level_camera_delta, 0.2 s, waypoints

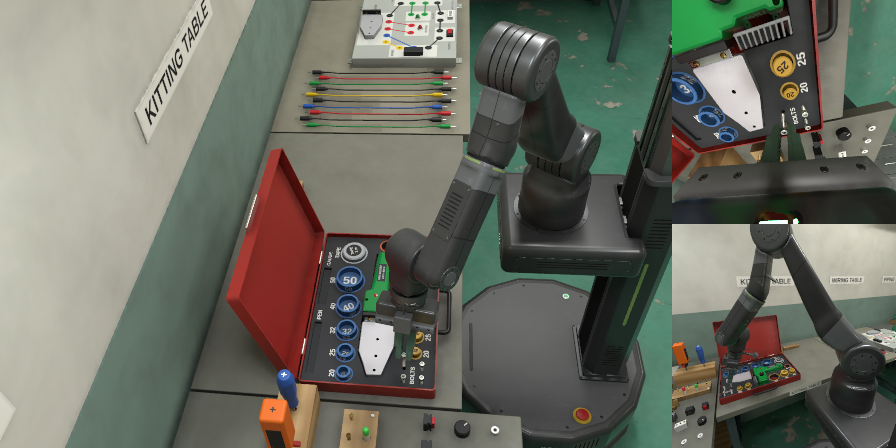R 32 1113 712, -9 95 -30, 95 0 -30, 9. Base. Camera 1191, -7 72 69, 100 9 0

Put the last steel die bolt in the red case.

R501506500500500500492 B500500500
